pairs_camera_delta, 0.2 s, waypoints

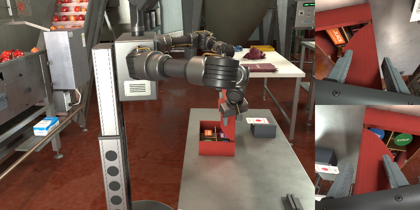R 336 73 1310, 11 65 76, -96 28 -10, 52. L 371 -9 1534, -4 99 -17, 86 -6 -51, 52. Base. Camera 705, -4 -94 -34

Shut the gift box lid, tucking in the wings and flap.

R: position x=-33 y=-17 z=-2 rotation rx=-0.1 ry=+0.2 rz=+0.1 grip=-1 | L: position x=-33 y=-17 z=-2 rotation rx=-0.1 ry=+0.6 rz=-0.4 grip=-1 | base forward=+0 left=+0 turn_left=+0.0
